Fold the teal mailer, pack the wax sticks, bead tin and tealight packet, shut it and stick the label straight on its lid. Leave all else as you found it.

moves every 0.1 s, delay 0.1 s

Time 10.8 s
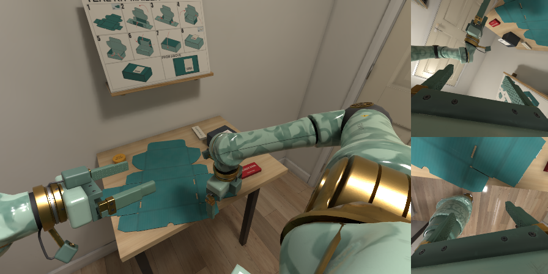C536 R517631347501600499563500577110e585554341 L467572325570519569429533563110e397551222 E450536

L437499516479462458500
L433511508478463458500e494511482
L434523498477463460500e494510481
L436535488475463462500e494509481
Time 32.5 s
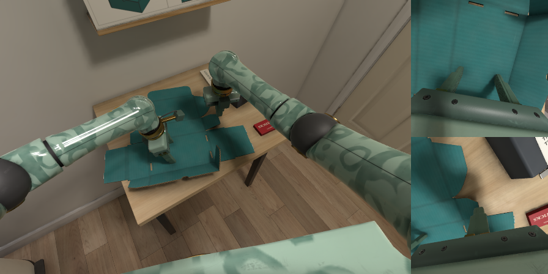C555 R515638375499600509597499523000e557580312 L474645340524597505520500402069e415578283 E490555

R507525503
R499516500
R495505500
R494499500
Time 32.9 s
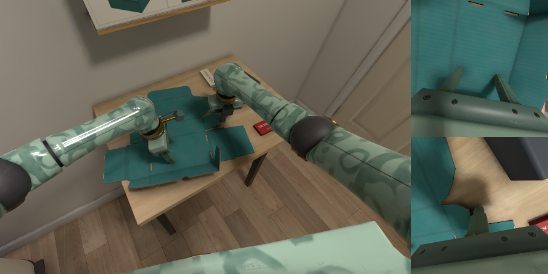C555 R518646375499600509597499523000e557581311 L474645340524597505520500402069e415578283 E490555

R494495500
R494490500
R492485499
R490483499
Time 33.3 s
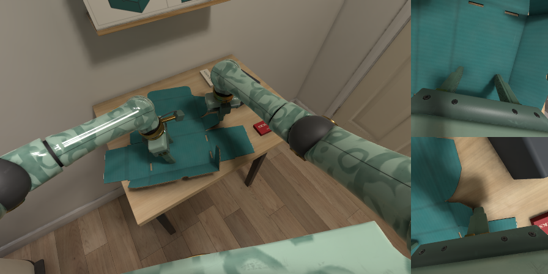C555 R515643375499600509597499523000e556581311 L474646340524597505520500402069e415578283 E490555

R488484499
R485487498
R483490497
R480493497
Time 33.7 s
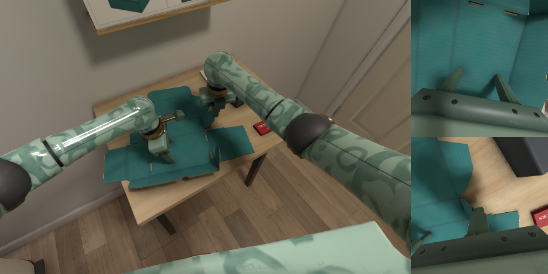C555 R510636374499600509597499523000e555580312 L474646340524597505520500402069e415578283 E490555

R479497497
R478501496499500502500
R478505496499500504500
R479509497499500505500
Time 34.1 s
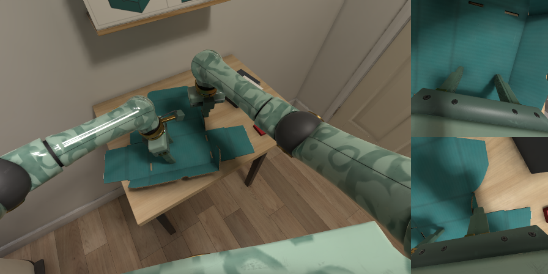C555 R502635372498600508597500523000e549578312 L474646340524597505520500402069e415578283 E490555

R481512497499500506500
R484515497499500506500
R487517498498500505500
R491517499498500504500
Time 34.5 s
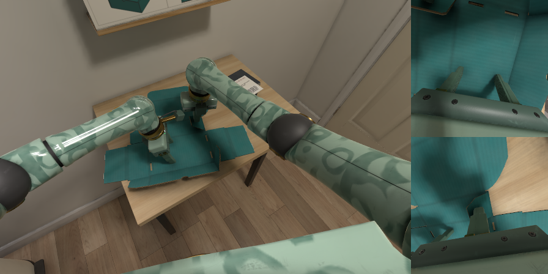C555 R493640370489599507597509523000e545579310 L474646340524597505520500402069e415578283 E490555

R494514500499500503500
R497510500500500502500
R498505501
hold
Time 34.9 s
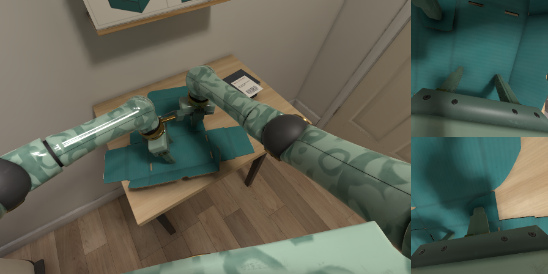C555 R491645369485599505596513523000e542579310 L474645340524597505520500402069e415578283 E490555

hold
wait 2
L498512498
R500501501 L499508499
R506489502 L500504499
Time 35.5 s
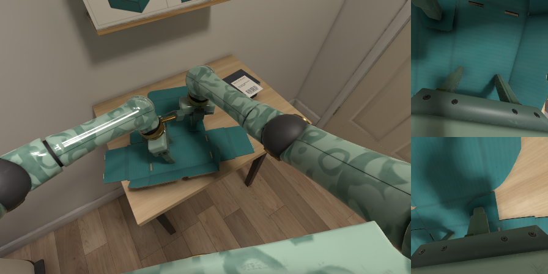C555 R491645369485599505596513523000e542578310 L474645340524597505520500402069e415578283 E490555

R512475501 L500500500
R515463497500500501500e527504503 L500494500
R515460494 L500490500
R510474495 L500492499
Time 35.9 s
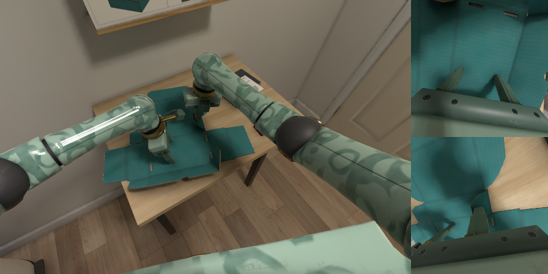C555 R496633368484599506596514523000e550580310 L475644339523597505520500402070e414577283 E490555

R504491498 L500497499
hold
hold
R500500499
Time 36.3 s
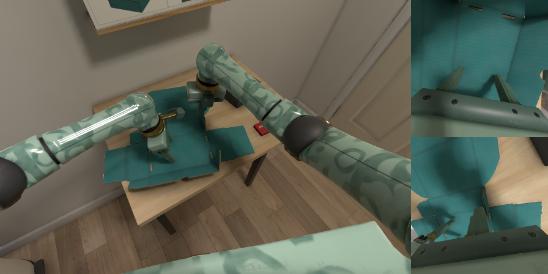C555 R498629367484599505596514523000e554581310 L475642339523597505520500402070e414576283 E490555

hold
R500500498
R500500497
hold
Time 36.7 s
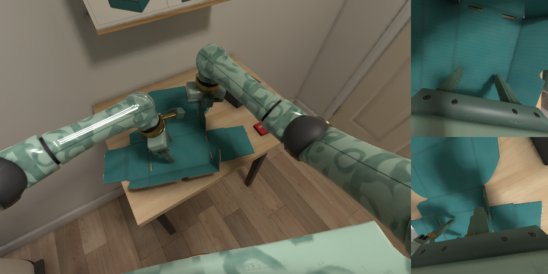C555 R497629367484599505596514523000e554581310 L475642339523597505520500402070e414576283 E490555

hold
hold
R499499493501492500540 L493497502499492500460
R497498487502484500540 L486493505499485501460
R497498485503481501540 L483492506499483501460
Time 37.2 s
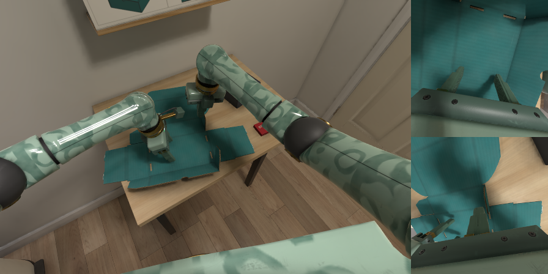C555 R497629366484599505595514528012e554582309 L473642339523597505524500403052e413576283 E490555

R496498485503481501530 L484493506499482501470
R496499485503481501500 L484493506498482501500
R496499485503482501500 L484493506498483501500
R496500485502482500500 L483493506499483501500
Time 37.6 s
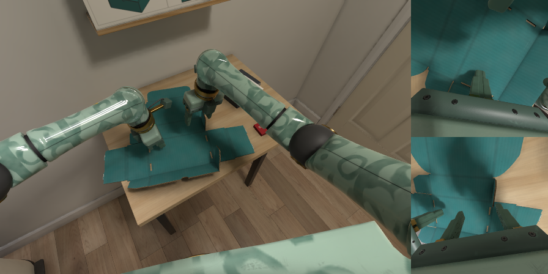C555 R496628359481598505583513554070e558585307 L466639342520598509549498413000e409574282 E490555

R496501486502483500500 L483493505499483501500
R497501489502486501500 L486495504499486501500
R498501491501489501500 L490496503499489501500
R498502492501490500500 L492497503499491501500
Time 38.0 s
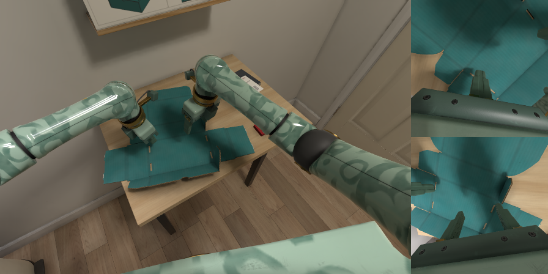C555 R494628353479598503566512574070e560587306 L459636345516598511569497428000e406572282 E490555

R497502492501490500500 L491497503499491501500
R496503490502487500500 L488497504499488501500
R496504488503484501500 L485497505499485501500
R496506488503482501500 L483497505499483501500
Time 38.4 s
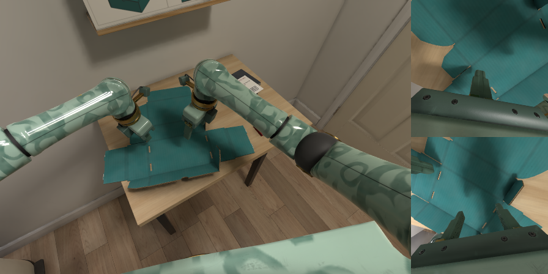C555 R493629350479598502553510584070e561588305 L455635346512599512580497440000e405570282 E490555

R495508488502481501500 L483497505498483501500
R495509488502481501500 L482499506498482501500
R495509489503482501500 L482500505499482501500
R495510490503482500500 L483502505499483501500
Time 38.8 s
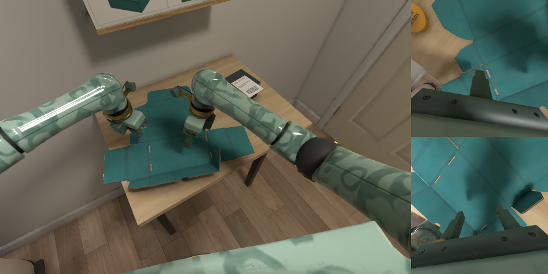C555 R491633344477597499526507596070e561590303 L447634349508599512593497463000e404569282 E490555

R495511490503481500500 L483503505499483501500
R496511492503482501500 L484504504498483501500
R497512493502483501500 L483506504498483502500
R498513494502483501500 L484508504499483502500
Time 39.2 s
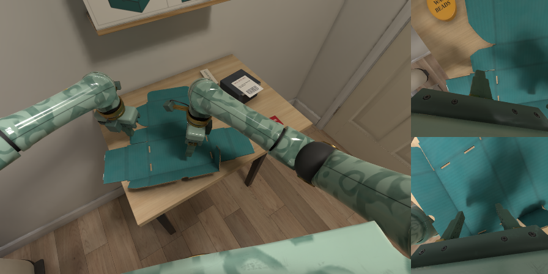C555 R489638340476597497498503600070e561591301 L439636351503599511599498489000e403568282 E490555

R498514495503484501500 L485510503499483501500
R499516497502490500500 L487512503499483501500
R500516499 L490512502499485501500
R501514500 L495508501499491501500
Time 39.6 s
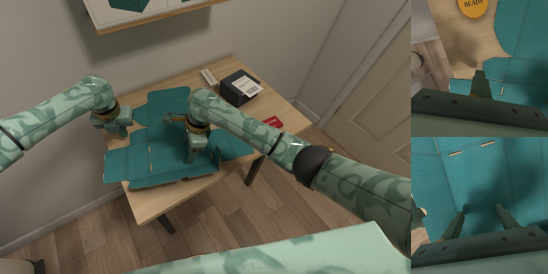C555 R488644338477597494476500597070e560592300 L433640353498600509599500516000e405569283 E490555

R502510499
R502511499
hold
hold
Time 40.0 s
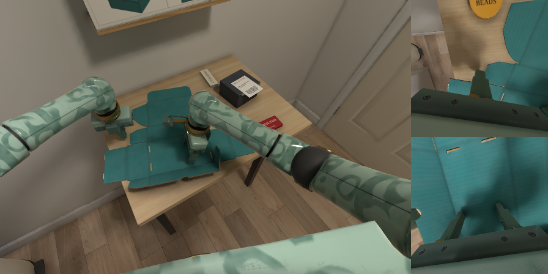C555 R488646339476597494476500597070e559593300 L431642354497600508597501523000e407570284 E490555

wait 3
L500500502
hold
L500500501
hold
L500502501
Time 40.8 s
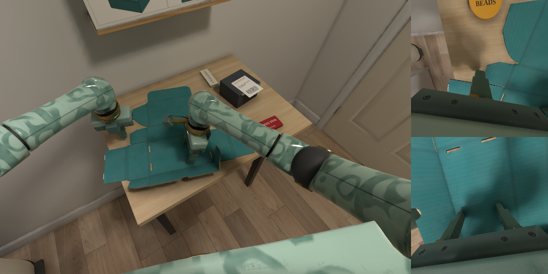C555 R488646339476597494476500597070e559593300 L431642354497600508597501523000e407570284 E490555

R502512499 L500508503
R503514499 L500513504
L500513503
L500510502500501500500
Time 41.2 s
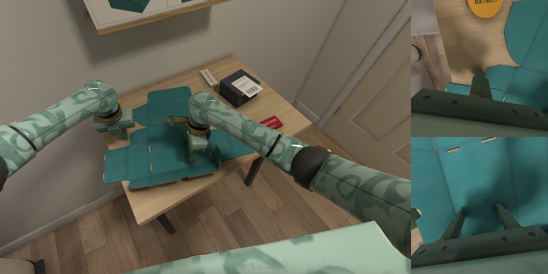C555 R488646339476597494476500597070e559593300 L431646355497600508597501523000e409571285 E490555

L502506502
L504505502
L506505502
L507504503
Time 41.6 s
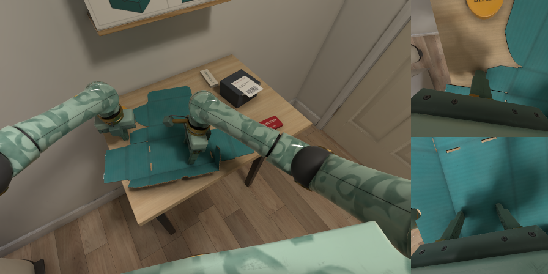C555 R488646340476597494476500597070e559593301 L432647355496600508597502523000e411572286 E490555

L507501503
L507496503
L505489502
L507484503
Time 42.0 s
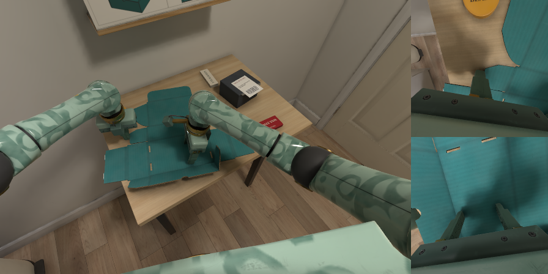C555 R488646339476597494476500597070e560593300 L433645355496600508597502523000e411571286 E490555

L511483504
L514483504
L516485504
L516488504e502493506
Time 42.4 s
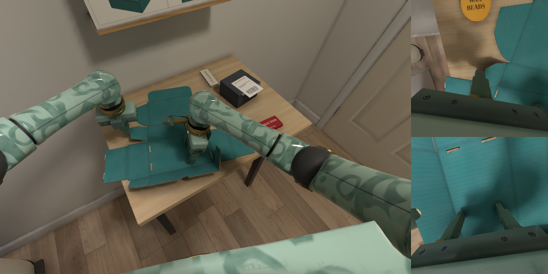C555 R488646339476597494476500597070e560593301 L436638356496600508597502523000e410569287 E490555

L509494503e499494503
L499500500
L488511498
L481521496
